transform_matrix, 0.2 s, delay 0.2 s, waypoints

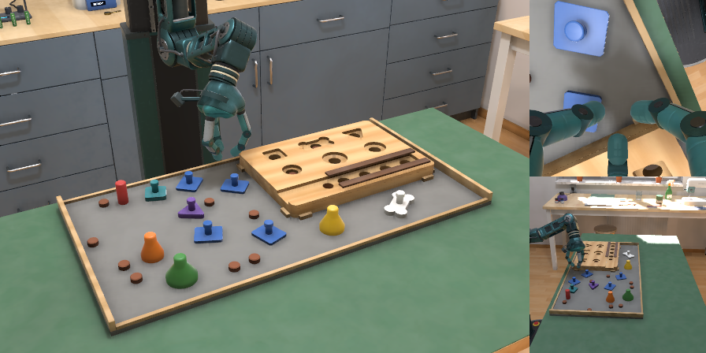R 342 17 77, 0 1 -100, -62 78 1, 27, tips 0 -22 152, 19 11 153, -18 11 152. Base. Camera 1495 -284 699, -82 28 -50, 33 94 -2
matrix: -0.785 -0.620 -0.002 0.342 -0.620 0.785 0.007 0.017 -0.003 0.007 -1.000 0.077; gripper: 0.027; thumb: 0.000 -0.022 0.152; index: 0.019 0.011 0.153; middle: -0.018 0.011 0.152
base: 0.000 0.000 0.000

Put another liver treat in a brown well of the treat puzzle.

matrix: -0.836 -0.549 0.006 0.352 -0.549 0.836 0.002 -0.090 -0.006 -0.002 -1.000 0.081; thumb: 0.000 -0.021 0.152; middle: -0.019 0.011 0.152
